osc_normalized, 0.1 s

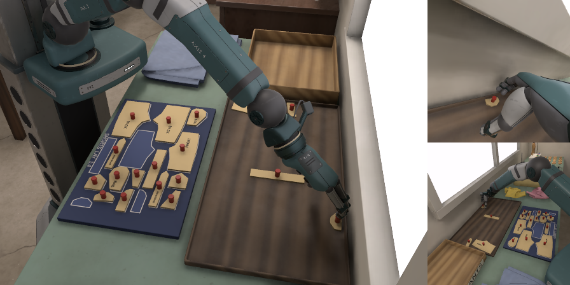R 810 95 58, 15 30 -94, 95 -29 6, 80, tips 15 -1 124, 24 94 125, 7 94 125. Base. Camera 1023 -493 738, -50 55 -67, 74 67 0

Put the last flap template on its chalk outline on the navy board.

[0.006, 0.000, -0.003, 0.001, -0.010, 0.003, -0.67, 0.000, 0.000, 0.000, 0.000, 0.000, 0.000, 0.000, 0.000, 0.000, 0.000, 0.000, 0.000]
